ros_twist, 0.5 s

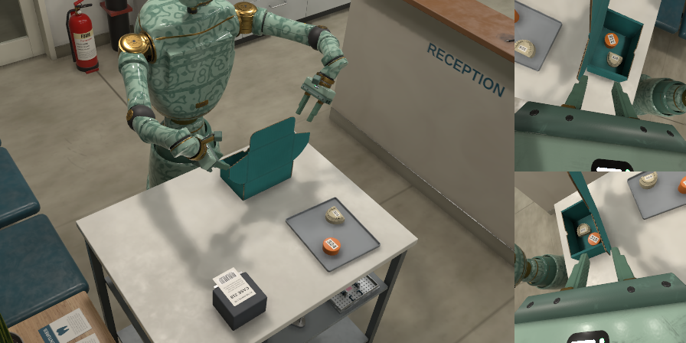R 640 -219 230, -1 71 -71, 98 -13 -14, 39. L 600 152 236, 7 -57 -82, -99 -13 1, 42. Base. Camera 1746 -955 1466, -56 45 -69, 58 81 5

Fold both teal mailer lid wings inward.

right_twist: {linear: {x: 0.012, y: 0.003, z: -0.007}, angular: {x: -0.30, y: -0.20, z: 0.25}}
right_gripper: {position: 0.039}
left_twist: {linear: {x: 0.079, y: 0.017, z: -0.015}, angular: {x: 0.00, y: -0.01, z: -0.22}}
left_gripper: {position: 0.039}
cmd_vel: {linear: {x: 0.000, y: 0.000}, angular: {z: 0.000}}
